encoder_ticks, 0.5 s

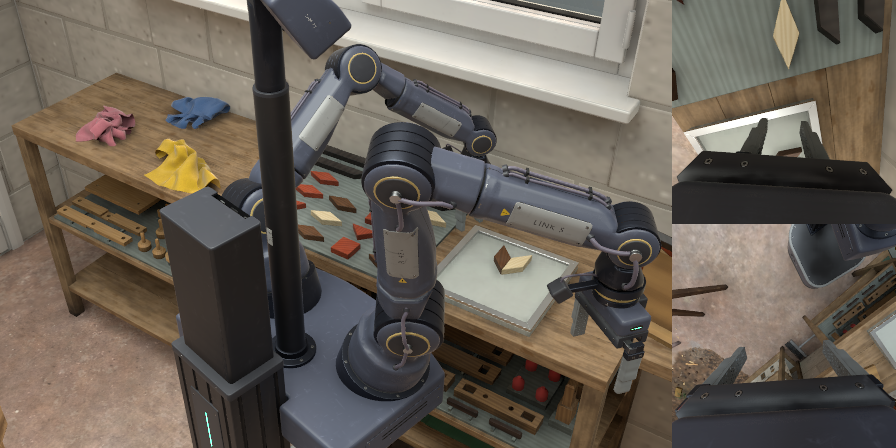R joints 47 -18 -5 108 -14 74 -25, 180 -473 301, -1 0 -100, 44 90 0, 110. L joints -9 58 11 77 -34 57 -60, 550 58 76, 0 0 -100, 99 -13 0, 46. Torso joints 491. Base. Camera -657 -836 1174, 53 60 -60, 73 -68 -3
2588,1844,1987,3276,1885,2895,1769,110,1941,2703,2173,2921,1657,2701,1368,46,491,0,0,2048

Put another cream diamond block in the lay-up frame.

2588,1844,1988,3276,1885,2894,1769,110,2043,2624,2086,2983,1719,2638,1553,46,491,0,0,2048
